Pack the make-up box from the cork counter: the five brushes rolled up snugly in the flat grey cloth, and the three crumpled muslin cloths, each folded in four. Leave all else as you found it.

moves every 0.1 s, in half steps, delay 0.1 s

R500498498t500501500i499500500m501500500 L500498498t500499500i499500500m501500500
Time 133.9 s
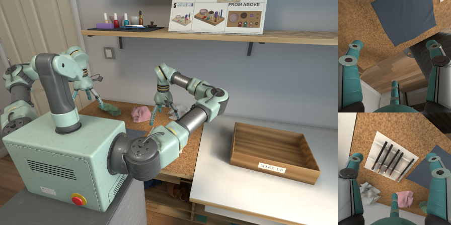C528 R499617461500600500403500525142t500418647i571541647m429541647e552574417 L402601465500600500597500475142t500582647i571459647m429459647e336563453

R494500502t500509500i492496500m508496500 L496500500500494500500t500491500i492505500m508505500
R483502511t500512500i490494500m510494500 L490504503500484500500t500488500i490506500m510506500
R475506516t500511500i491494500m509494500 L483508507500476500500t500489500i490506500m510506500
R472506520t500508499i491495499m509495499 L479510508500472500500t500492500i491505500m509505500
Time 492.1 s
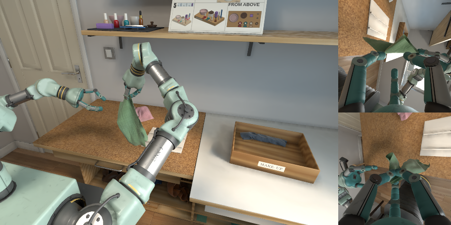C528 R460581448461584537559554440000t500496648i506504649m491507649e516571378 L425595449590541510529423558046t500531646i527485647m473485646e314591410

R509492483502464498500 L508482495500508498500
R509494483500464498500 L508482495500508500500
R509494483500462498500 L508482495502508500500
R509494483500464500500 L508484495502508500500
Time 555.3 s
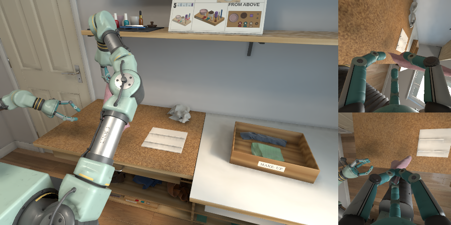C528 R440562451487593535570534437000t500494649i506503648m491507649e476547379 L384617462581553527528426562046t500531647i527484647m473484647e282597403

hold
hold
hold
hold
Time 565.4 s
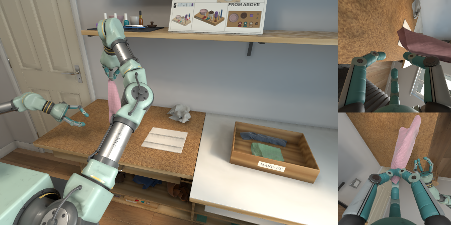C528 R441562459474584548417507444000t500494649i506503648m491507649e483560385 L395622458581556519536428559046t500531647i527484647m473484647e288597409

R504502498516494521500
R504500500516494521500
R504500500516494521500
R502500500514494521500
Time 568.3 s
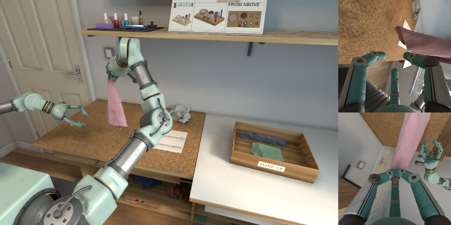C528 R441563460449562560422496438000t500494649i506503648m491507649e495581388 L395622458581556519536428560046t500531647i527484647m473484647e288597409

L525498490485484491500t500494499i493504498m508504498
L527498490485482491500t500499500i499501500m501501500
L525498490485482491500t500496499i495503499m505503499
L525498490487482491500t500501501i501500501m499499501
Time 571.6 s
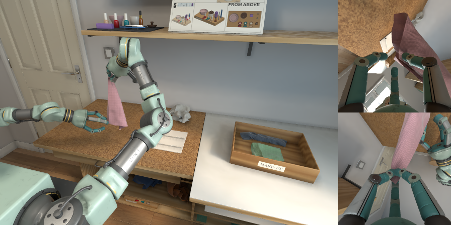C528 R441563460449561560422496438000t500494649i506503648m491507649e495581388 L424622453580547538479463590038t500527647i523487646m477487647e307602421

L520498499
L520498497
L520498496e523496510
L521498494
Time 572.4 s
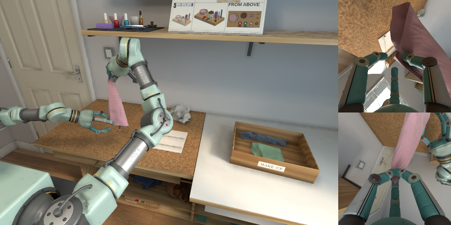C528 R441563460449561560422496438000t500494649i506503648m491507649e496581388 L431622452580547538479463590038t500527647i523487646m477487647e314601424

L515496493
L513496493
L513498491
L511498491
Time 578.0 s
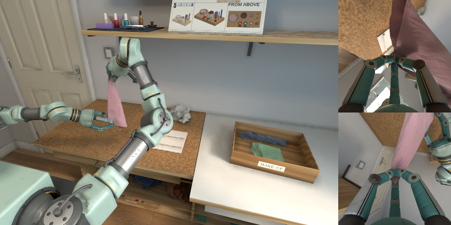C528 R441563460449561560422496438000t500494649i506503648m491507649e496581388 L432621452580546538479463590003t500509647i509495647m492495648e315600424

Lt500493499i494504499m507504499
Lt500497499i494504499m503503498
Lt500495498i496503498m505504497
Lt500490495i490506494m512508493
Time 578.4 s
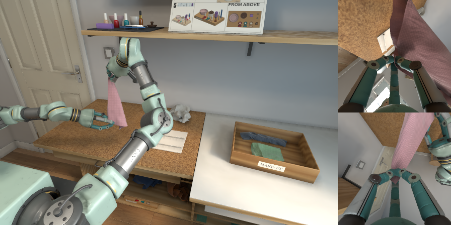C528 R441563460449561560422496438000t500494649i506503648m491507649e496581388 L432621452580546538479463590002t500508649i508495649m492495649e315600424

Lt500486493i485509490m517510490
Lt500484491i482511488m519512487
hold
hold
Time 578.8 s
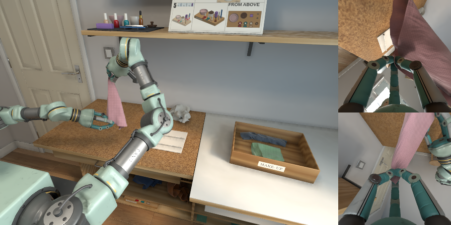C528 R441563460449561560422496438000t500494649i506503648m491507649e496581388 L432621452580546538479463590001t500508648i508495648m493495649e315600424

Lm519512488
hold
B501503500
B504513500
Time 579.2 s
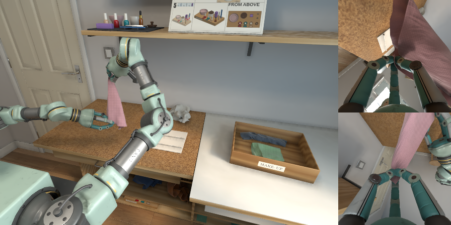C528 R441563460449561560422496438000t500494649i506503648m491507649e495581388 L432621452580546538479463590001t500507648i508495648m493495649e315600425

B509528500
B513540499
L486500505498500500500 B515545499
B513541500
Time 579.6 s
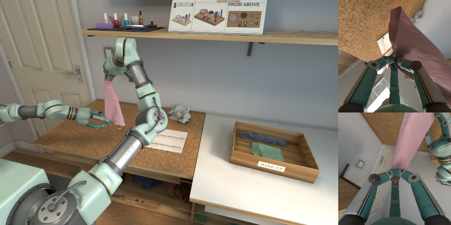C528 R434563465449561560422496438000t500494649i506503648m491507649e487581393 L425621457580547538479462590001t500507648i508495648m493495649e307600430

L504496494 B509529500
hold
hold
hold
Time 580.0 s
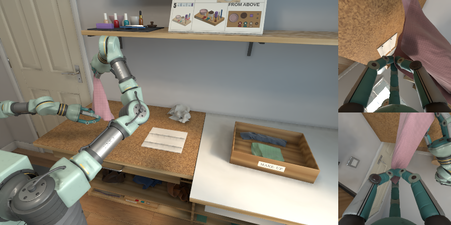C528 R419563474450562560422496438000t500494649i506503648m491507649e476581400 L411621465580547537479464591001t500507648i508495648m493495649e296600437

hold
hold
hold
hold
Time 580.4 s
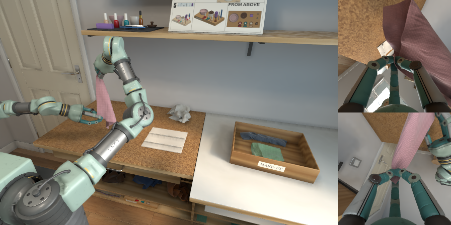C528 R423563472449561560422496438000t500494649i506503648m491507649e477581400 L414621464580547537479463591001t500507648i508495648m493495649e297600437

hold
hold
hold
hold
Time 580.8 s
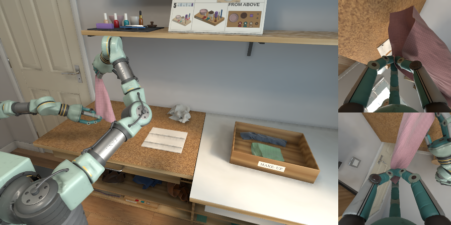C528 R422563472449561560422496438000t500494649i506503648m491507649e476581400 L413621464580547537479463591001t500507648i508495648m493495649e296600437

hold
hold
hold
hold
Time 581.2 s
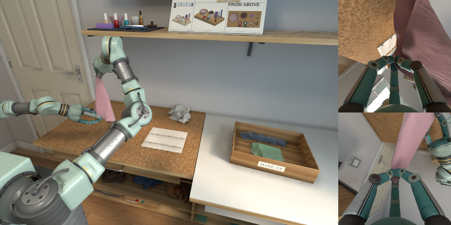C528 R422563472449561560422496438000t500494649i506503648m491507649e476581400 L413621464580547537479463591001t500507648i508495648m493495649e296600437

hold
hold
hold
hold
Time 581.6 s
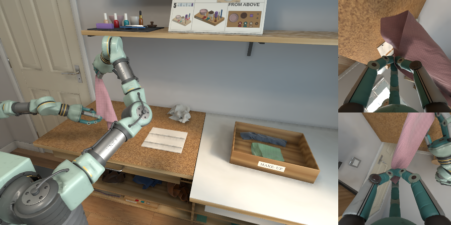C528 R422563472449561560422496438000t500494649i506503648m491507649e476581400 L413621464580547537479463591001t500507648i508495648m493495649e296600437

hold
hold
hold
hold
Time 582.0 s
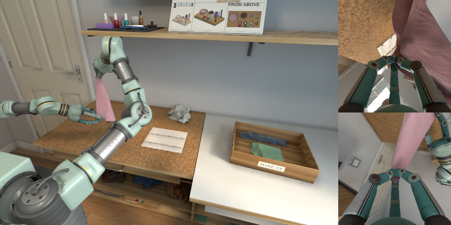C528 R422563472449561560422496438000t500494649i506503648m491507649e476581400 L413621464580547537479463591001t500507648i508495648m493495649e296600437

hold
hold
hold
hold
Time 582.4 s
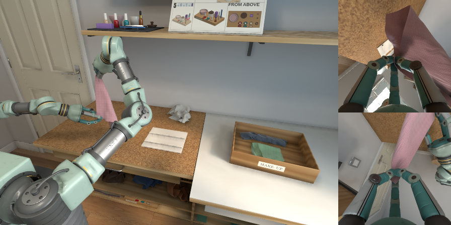C528 R422563472449561560422496438000t500494649i506503648m491507649e476581400 L413621464580547537479463591001t500507648i508495648m493495649e296600437

hold
hold
hold
hold
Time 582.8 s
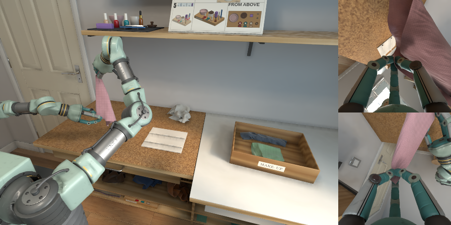C528 R422563472449561560422496438000t500494649i506503648m491507649e476581400 L413621464580547537479463591001t500507648i508495648m493495649e296600437

hold
hold
hold
hold
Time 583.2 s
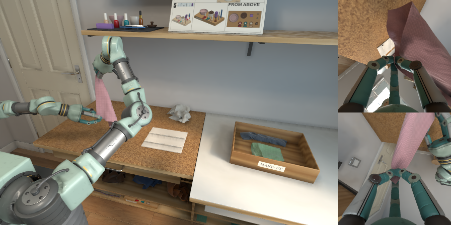C528 R422563472449561560422496438000t500494649i506503648m491507649e476581400 L413621464580547537479463591001t500507648i508495648m493495649e296600437

hold
hold
hold
hold
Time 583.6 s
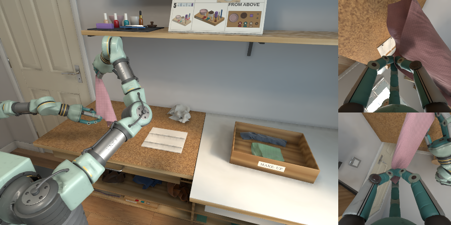C528 R422563472449561560422496438000t500494649i506503648m491507649e476581400 L413621464580547537479463591001t500507648i508495648m493495649e296600437

hold
hold
hold
hold
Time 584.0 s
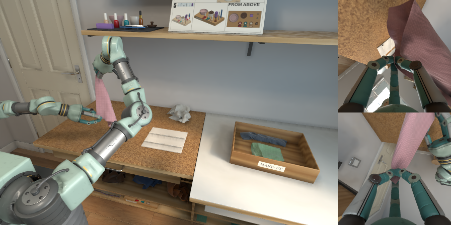C528 R422563472449561560422496438000t500494649i506503648m491507649e476581400 L413621464580547537479463591001t500507648i508495648m493495649e296600437

hold
R500498504498500496500 L497490488492492503500
R499500510497500492500 L494484479482486505500
R497500516497500490500 L492476471475480506500
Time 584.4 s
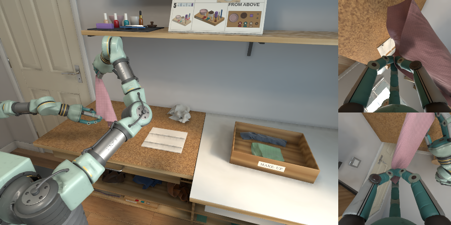C528 R422563473450562560422497438000t500494649i506503648m491507649e475580400 L413621463579549538478465591001t500507648i508495648m493495649e297598437

R497502516497500490500 L490476469473478508500
R497502516497500488500 L492474469473478508500
R499504516497500488500 L492472471473478508500
R499504518497500488500 L492472471473478508500
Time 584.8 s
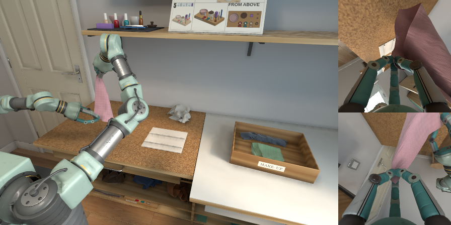C528 R422564476453566558422500438000t500494649i506503648m491507649e473577401 L411617459572557539468477592001t500507648i507495648m493495649e299593437

R497506518495500490500 L492472471473478508500
R497506518495500490500 L492470473475480508500
R497506516497500490500 L492470473475480508500
R497506516497500488500 L492468473473480508500
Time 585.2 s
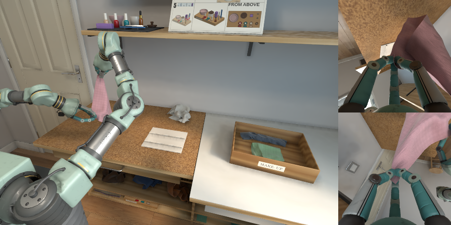C528 R422566479458571556422503438000t500494649i506503648m491507649e469573401 L410613455564566538457490590001t500507648i507495648m493495649e303586438

R497506516497500488500 L492466473473478508500
R497508518497500488500 L492462471473478508500e525448492
R497512518497500488500 L492462471473478508500e525452492
R497512518497500490500 L492460473473478508500
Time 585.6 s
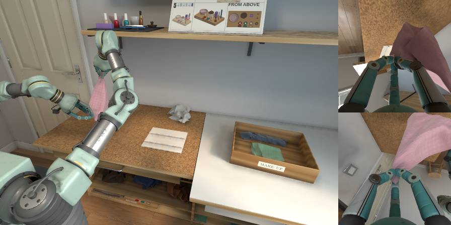C528 R421568483464576554422508437000t500494649i506503648m491507649e463569402 L408607450555576534445503583000t500507648i507495648m493495649e307575436

R497514518495500490500 L494458473473478508500
R497514518495500490500 L494458473473478508500
R495514516495500488500 L494460475473478508500
R495514512497500488500 L492464477473480508500
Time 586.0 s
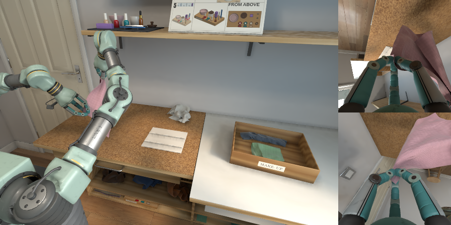C528 R421570486468579552423511437000t500494649i506503648m491507649e458567403 L406602446548583529435512575000t500507648i507495648m494495649e310570435

R495518510497498488500 L494466479473480508500
R495520508497498488500 L493470481473478508500
R494522506497500488500 L495472482473478508500
R494522506497500488500 L495474484473478508500
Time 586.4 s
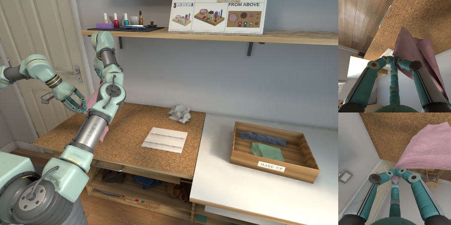C528 R420574489474583550425515436000t500494649i506503648m491507649e452565404 L405596442540590519424521562000t500507648i507495648m494495649e315563433

R492524505495500488500 L495474484473478508500
R492528503495500490500 L495476486473478508500
R494530504495500490500 L495478488473478508500
R494534504497500490500 L495480488473478508500
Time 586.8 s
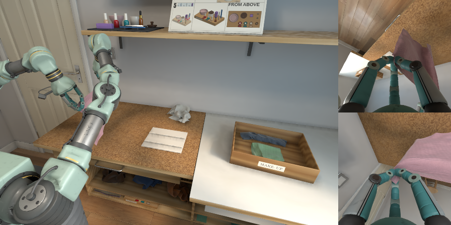C528 R419578491480586548426518435000t500494649i506503648m491507649e449565405 L404592440534593510416525549000t500507648i507495648m494495649e318561432

R494534504497500488500 L495482490473478510500
R492536501497500488500 L495482490473478510500
R492536499495500488500 L497484490475478508500
R494526498 L499488492482484505500
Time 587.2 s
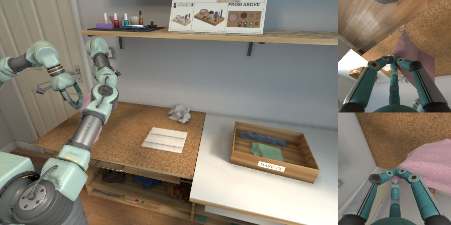C528 R418585492486588546427522435000t500494649i506503648m492507649e446567406 L403589438529596499410527533000t500507648i507495648m494495649e321558431

Rm519486487
hold
L500498496
hold
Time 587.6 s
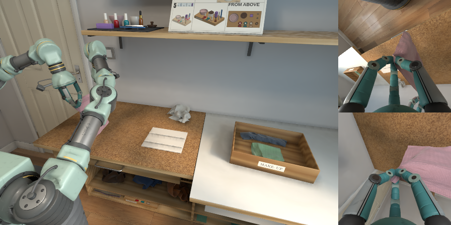C528 R417588492489589544428523434000t500494649i506503648m492507649e445568407 L402588437527596493407528524000t500507648i507495648m494495649e322558431

hold
hold
hold
hold
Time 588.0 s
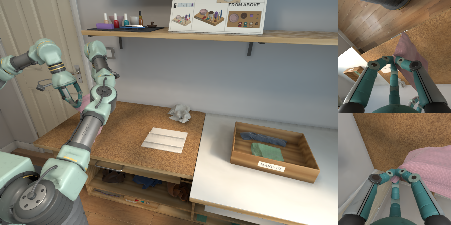C528 R417588492489589544428523434000t500494649i506503648m492507649e445568407 L402588437527596493407528524000t500507648i507495648m494495649e322558431

hold
hold
hold
hold
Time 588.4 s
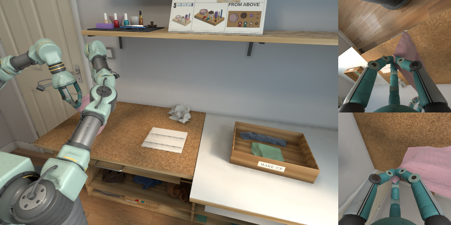C528 R417588492489589544428523434000t500494649i506503648m492507649e445568407 L402588437527596493407528524000t500507648i507495648m494495649e322558431

hold
hold
hold
hold
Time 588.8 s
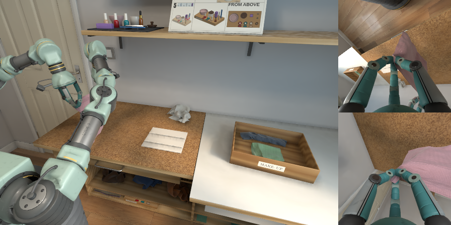C528 R417588492489589544428523434000t500494649i506503648m492507649e445568407 L402588437527596493407528524000t500507648i507495648m494495649e322558431

hold
hold
hold
hold
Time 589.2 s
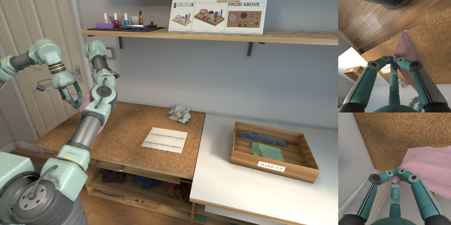C528 R417588492489589544428523434000t500494649i506503648m492507649e445568407 L402588437527596493407528524000t500507648i507495648m494495649e322558431

hold
hold
hold
hold
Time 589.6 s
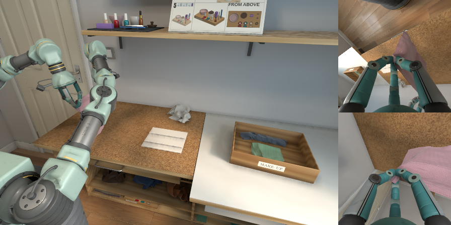C528 R417588492489589544428523434000t500494649i506503648m492507649e445568407 L402588437527596493407528524000t500507648i507495648m494495649e322558431

hold
hold
hold
L498498498
R492506499502500500500 L490504501
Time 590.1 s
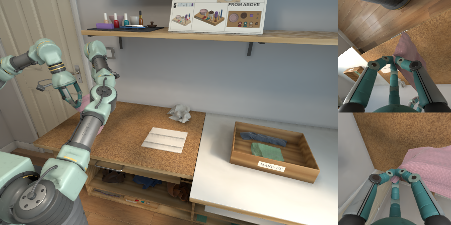C528 R417588492489589544428523434000t500494649i506503648m492507649e445568407 L402588437527596493407528524000t500507648i507495648m494495649e322558431

R484512503 L482512505502500502500
R478518504502498502500 L479518506
R480520504502498502500 L479518506502500504500
R484520503504500502500 L484518505
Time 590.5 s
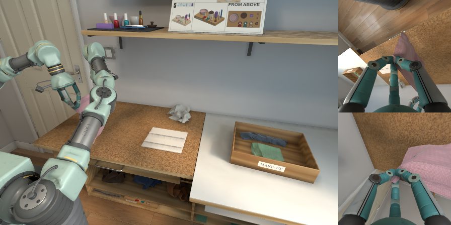C528 R414591493488589544428523434000t500494649i506503648m492507649e444570408 L399591439526596494407527524000t500507648i507495648m494495649e320559431

R488520501504500502500 L488518501500500504500
R494518500 L494518500
R498518500502500502500 L496518500502500504500
R502518498 L500518498
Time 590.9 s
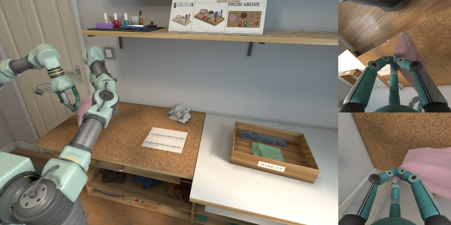C528 R412594494487588546428523434000t500494649i506503648m492507649e446573409 L398594439524597494406525525000t500507648i507495648m494495649e318560432

R506516496498500502500 L504516496
R510516495 L511516493500500500500
R515516493496500500500 L515514491
R519518491 L519516491
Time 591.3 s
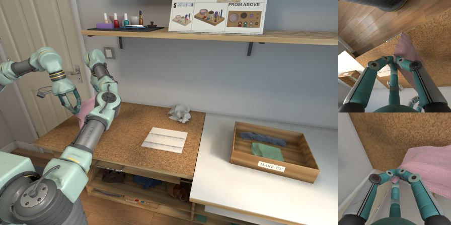C528 R413598494486589544428522434000t500494649i506503648m492507649e448576409 L399598439523597494406524525000t500507648i507495648m494495649e319562433

R523518492496500500500 L523518492
R529518490496500500500 L529520490
R535520489494500500500 L535522489
R543524487492500497500 L543524485
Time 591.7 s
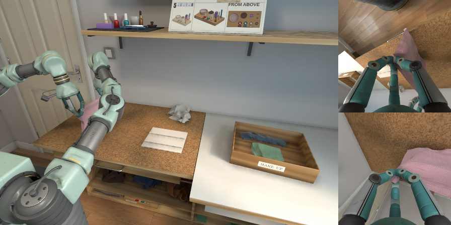C528 R418602492487590542428520433000t500494649i506503648m492507649e452578409 L403602438523597494406524525000t500507648i507495648m494495649e323565434

R549526486492500497500 L549526484
R555528484492500497500 L555528482
R559528482492500499500e535526495 L557528482
R559530482492500499500 L558532480
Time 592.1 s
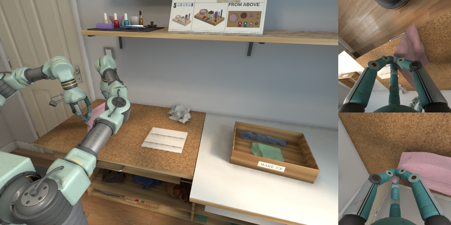C528 R427607490488592537428518433000t500494649i506503648m492507649e459581408 L412607436523597494406524525000t500507648i507495648m494495649e331567435

R557532482492500497500 L558532480
R557534482492500495500 L557534482
R557536482492500495500 L559536482
R559536482492500497500 L559536482
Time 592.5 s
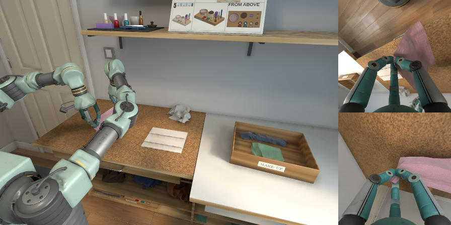C528 R436612488489594534429516432000t500494649i506503648m492507649e464584407 L421612433523597494406524525000t500507648i507495648m494495649e338570436

R559536482492500497500 L560536480
R559534482492500497500 L559536482
R559536482492500495500 L560536480500500498500
R559536482492500495500 L559536482
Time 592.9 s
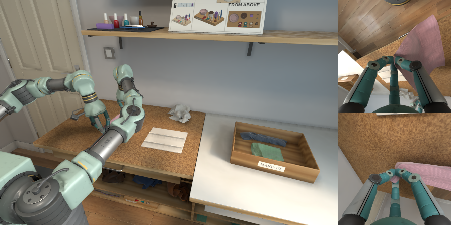C528 R448620485491595528429514431000t500494649i506503648m492507649e472587404 L434620430523597494406524525000t500507648i507495648m494495649e351575435

R555532484492500495500 L555534482
R537522489 L537522487500500498500
R517508493
hold
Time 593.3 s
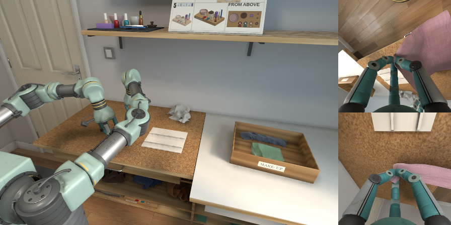C528 R456625483492597525429512430000t500494649i506503648m492507649e475589402 L442625428524597494406525525000t500507648i507495648m494495649e358578433

L496496498
hold
hold
hold
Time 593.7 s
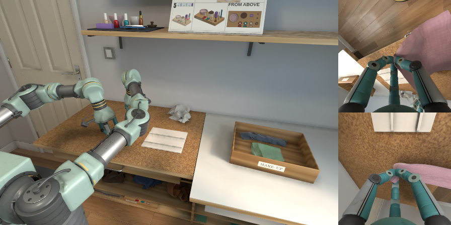C528 R456625483493597525429512430000t500494649i506503648m492507649e475589402 L441625428524597494406525525000t500507648i507495648m494495649e358578433

hold
R496496500
hold
hold
R496498498
